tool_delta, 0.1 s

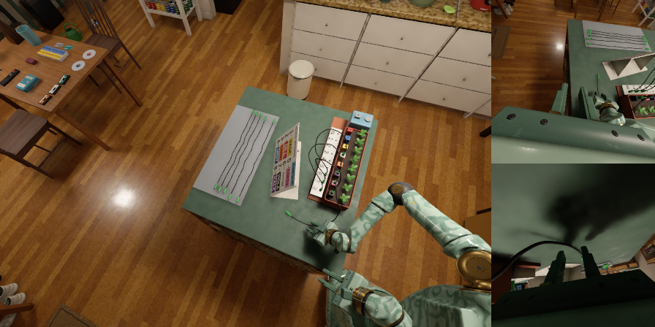R 222 1183 193, -52 73 45, -67 -2 -74, 30. L 190 876 -23, -57 70 42, 59 0 81, 23. Base. Camera 2093, -8 90 42, 100 9 0

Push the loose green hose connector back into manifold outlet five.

R474497502 L500500500 B500500500
